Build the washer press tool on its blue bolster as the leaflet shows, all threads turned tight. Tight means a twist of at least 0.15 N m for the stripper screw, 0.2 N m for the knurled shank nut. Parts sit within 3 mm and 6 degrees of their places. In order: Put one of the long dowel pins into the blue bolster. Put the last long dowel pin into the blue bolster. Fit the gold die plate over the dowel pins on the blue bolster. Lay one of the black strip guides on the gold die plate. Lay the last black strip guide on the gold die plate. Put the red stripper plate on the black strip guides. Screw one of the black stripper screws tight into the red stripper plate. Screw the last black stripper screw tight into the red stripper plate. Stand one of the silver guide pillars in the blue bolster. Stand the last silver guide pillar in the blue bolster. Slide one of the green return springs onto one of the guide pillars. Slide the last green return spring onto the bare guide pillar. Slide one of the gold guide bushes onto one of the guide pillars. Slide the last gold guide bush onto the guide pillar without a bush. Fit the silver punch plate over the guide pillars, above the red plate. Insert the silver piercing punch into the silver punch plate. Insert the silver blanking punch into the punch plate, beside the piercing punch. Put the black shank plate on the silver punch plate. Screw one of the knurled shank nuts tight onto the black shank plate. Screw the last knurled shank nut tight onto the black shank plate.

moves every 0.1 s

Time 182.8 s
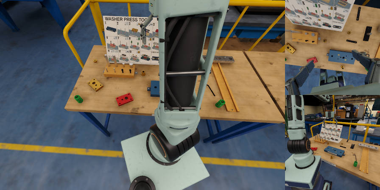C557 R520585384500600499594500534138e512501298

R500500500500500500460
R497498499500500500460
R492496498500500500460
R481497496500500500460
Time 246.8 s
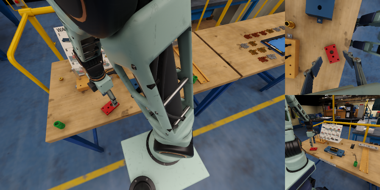C557 R455635328501600500573500432084e493502281

R490523494499497501500
R497518498
R501510500
R500505500
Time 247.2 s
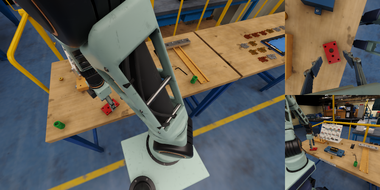C557 R452643326500600500575499434084e486505282

hold
hold
hold
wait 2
R502504502500499500500
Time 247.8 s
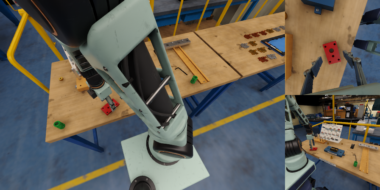C557 R452643326500600500575500434084e486505283

R503509503
R502514502
R501516501
R500512500
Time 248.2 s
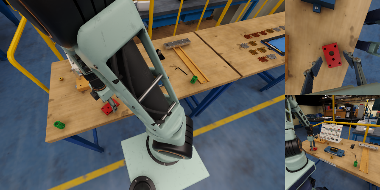C557 R453649327500600500575500434084e483507285

R500507500
hold
R500501500
R500500500501500500464
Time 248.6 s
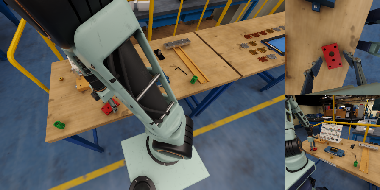C557 R453650327500600500575500434084e481508286

hold
R500500500500500500500
hold
hold
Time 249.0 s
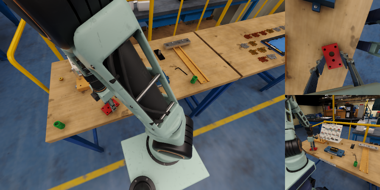C557 R453650327500600500575500434057e481508286

hold
hold
hold
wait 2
R500494500
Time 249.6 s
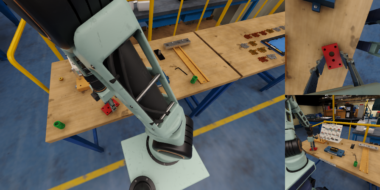C557 R453650327500600500575500434057e481508286

R500485500
R503472502500502500500
R508461506500504500500
R517458513500506500500
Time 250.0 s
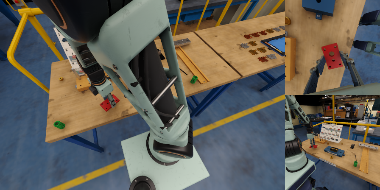C557 R455637329500600500573500431057e490503282

R526462520500508500500
R533472526500509500500
R538481529500509500500
R540490531500510500500
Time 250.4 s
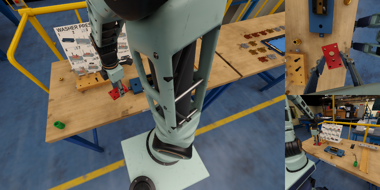C557 R470627340499600500563500422057e502499282

R541494531500511500500
R542497532501511499500
R542499532501510499500
R542500532500510499500
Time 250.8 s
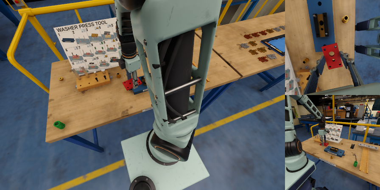C557 R488626354499600500549500413057e503500287

R540500531500509499500
R539500530501509499500
R538501528501508500500e491508521
R534503525501506500500e492509522
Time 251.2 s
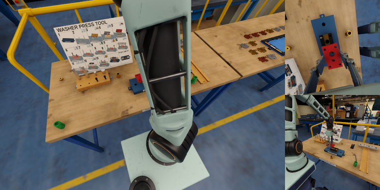C557 R505627366499600500538500407057e500503296

R529506522501504499500
R519508514501503499500
R509510507
R502507502
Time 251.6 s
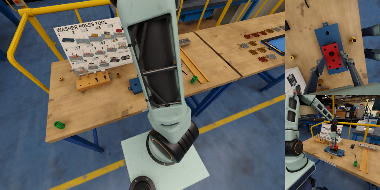C557 R512632372500600500535500406057e498506304

R500503500
hold
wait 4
R500499500
R500501500499500500500
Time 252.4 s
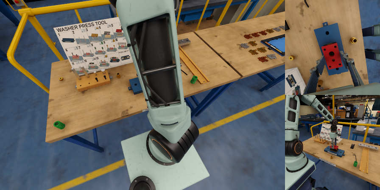C557 R512632372500600500535500406057e497507305

R500502500
R500503500
R500502500
R500502500
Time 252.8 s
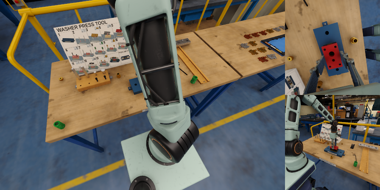C557 R512634372500600500535500406057e497508306

R500502500
R500503499
R500503499
R500503499
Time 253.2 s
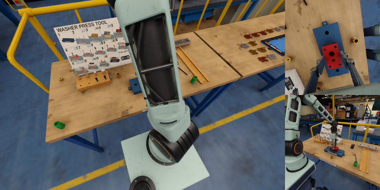C557 R512636372500600500535500406057e496508307

R500503500
R500503500
R500503500
R500503499
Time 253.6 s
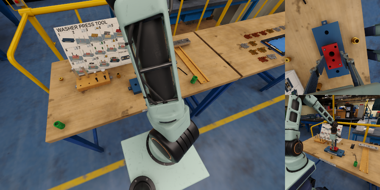C557 R512637372500600500535500406057e496509308

R500502499
hold
hold
R500502500500500500512
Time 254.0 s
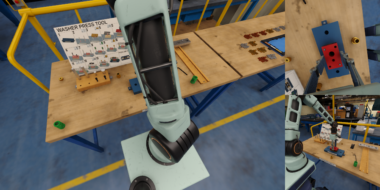C557 R512637372500600500535500406057e496509308

R500500500
hold
hold
hold
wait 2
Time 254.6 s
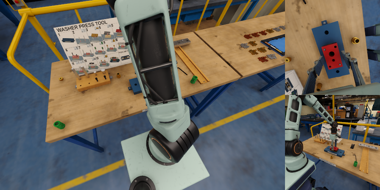C557 R512637372500600500535500406070e496509308

R500493499
R498486499500499500500
R489478500500494500500
R476473500500489500464
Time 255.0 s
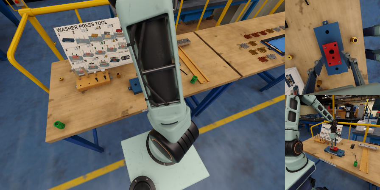C557 R510632372500600500538500408070e497507304

R461478499500483500500
R450487499500477500500
R445494499499473500500
R445497499499470500500
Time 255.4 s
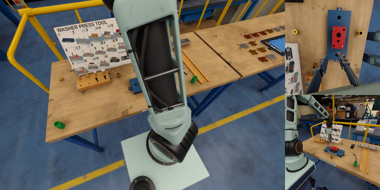C557 R490625371500600500565500424033e495505299

R445499499500468500500
R447500499500467500500
R447500499500467500500
R446500500500467501500
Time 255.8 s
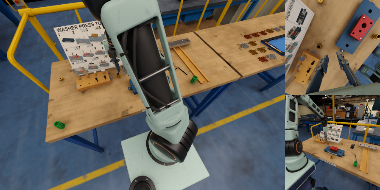C557 R466625371501600500594499465034e489508300

R446501499500468501500
R446501499500469501500
R446501499500472501500e478515506
R449503499500476500500
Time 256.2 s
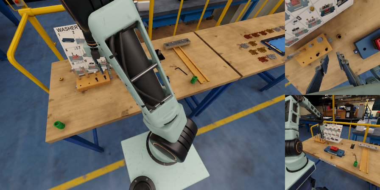C557 R443625371501600499599499511034e480514303

R456505499500481501500
R463507499500485501500
R477510500500491501500
R489513500
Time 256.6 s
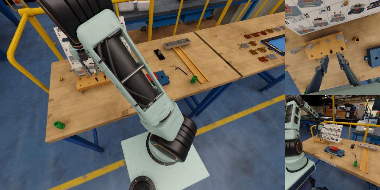C557 R427628370501600499594499534034e473520306

R497510501500499501500
R500505501
hold
hold
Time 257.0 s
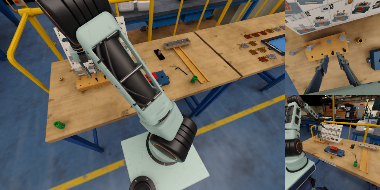C557 R426631370501600499594500535034e472521307

hold
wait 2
R500504500
R501509501501500500500
R501515501
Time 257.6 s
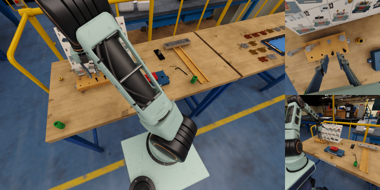C557 R426633371500600500594500535034e472522308

R500517500
R500513500
R500507500
hold
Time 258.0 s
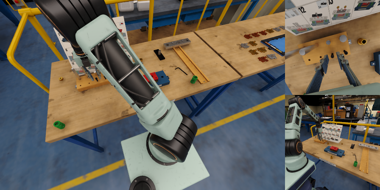C557 R426638371501600500594500535034e470523309

hold
R500500500500500500473
hold
hold
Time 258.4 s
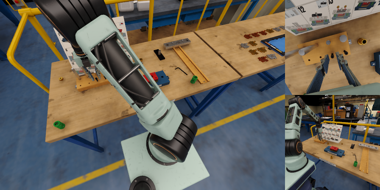C557 R426638371500600500594500535024e470524309

hold
hold
hold
hold
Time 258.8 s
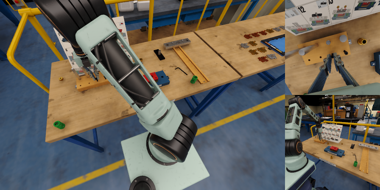C557 R426638371500600500594500535011e470524309

hold
R500494500
R500485500500499500500
R502471500500495500500
R506462500500490500500
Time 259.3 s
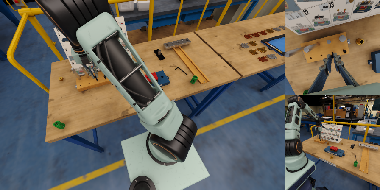C557 R427632371500600500593500538011e473521307

R517464500500480500500
R527472501499472500500
R532481502499468499500
R532488502500467499500
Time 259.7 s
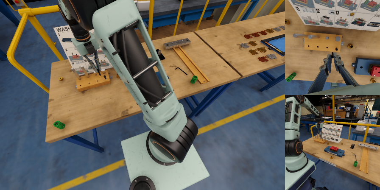C557 R437619371500600500572500569011e483513306

R531493501500467499500
R530496501500468500500
R530498501500468500500
R528498501500468499500
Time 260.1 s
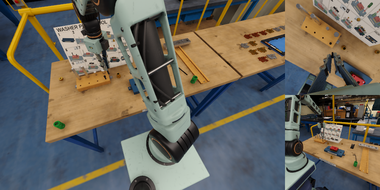C557 R450617371500600500531500595011e493508305

R527499501500467499500
R527500501500468499500
R528500501500467500500
R528500501499467500500
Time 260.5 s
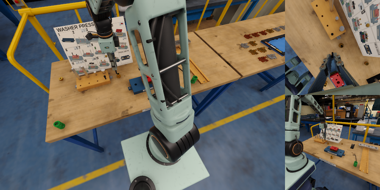C557 R462617372500600500482500598011e500506304

R527500501500467500500
R527500501500468499500
R529499501500467499500
R529500501500467500500
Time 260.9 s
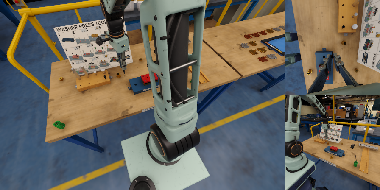C557 R474617372500600500438501578011e507504303

R530501501500468500500
R531501501500468500500
R533502501500468500500
R534502502500469500500e509497496
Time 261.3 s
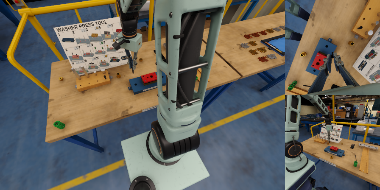C557 R488617373499600500408500540011e513502302

R534504501500473499500
R531506501500477499500
R522509501500484499500
R511511501500491500500
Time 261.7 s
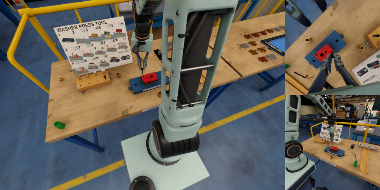C557 R500620373500600499400500508011e516502302

R504509500
R501505500
hold
hold
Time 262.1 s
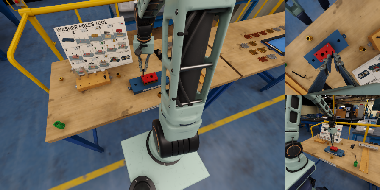C557 R501622373500600499400500505011e516502303

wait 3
R500501500
R500503500
R500504500
R499504500
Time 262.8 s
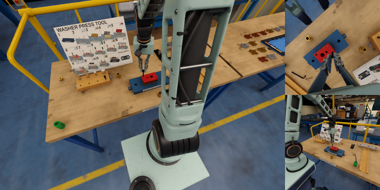C557 R501624373500600499400500505011e516503304

R499503500
R500503500
R500504500
R500505500
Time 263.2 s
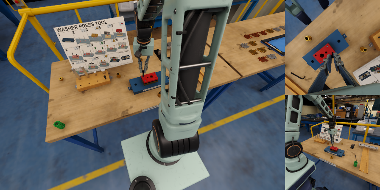C557 R501625373500600499400500505011e516503304

R500505500
R500505500
R500505500
R500505500
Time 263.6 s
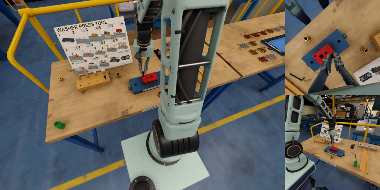C557 R501627373500600499400500505011e516503306

R500505500
R501505500
R501505500
R500505499
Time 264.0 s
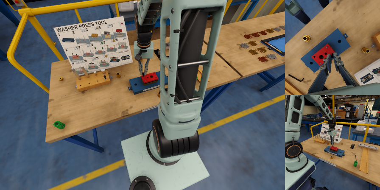C557 R501630373500600499400500505011e516504307

R500505499
R500505500
R500505500
R500506500
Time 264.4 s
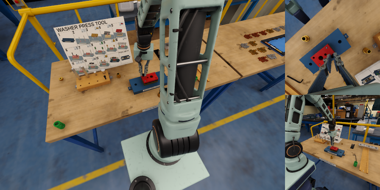C557 R501632373500600499400500505011e515505308

R500505500
R500505500
R500504499
hold
hold
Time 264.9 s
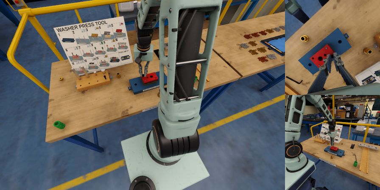C557 R501633373500600500400500505011e515505309

R500503500499514500500
R500503500499529500500
R500503500499541500500
R500503500499548500500
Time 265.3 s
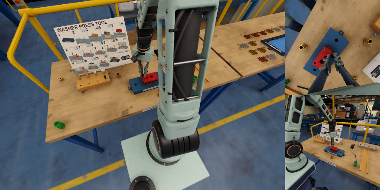C557 R501633373500600499408500540011e514505309

R500503500499553500500
R500503499500554500500
R501503499500553500500e488501498
R501503499499552500500
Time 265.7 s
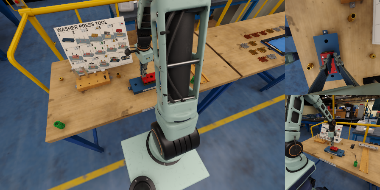C557 R501633373499600500464500593011e510505308

R501502499499553500500
R501502499499553500500
R501502499499553500500
R500502499499552500500
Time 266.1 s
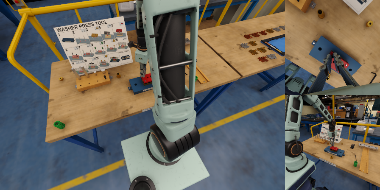C557 R501633373499600500540500592011e506505307

R500502499499554500500e485503499
R500502498499553500500
R500502498499553500500
R500502498499553501500
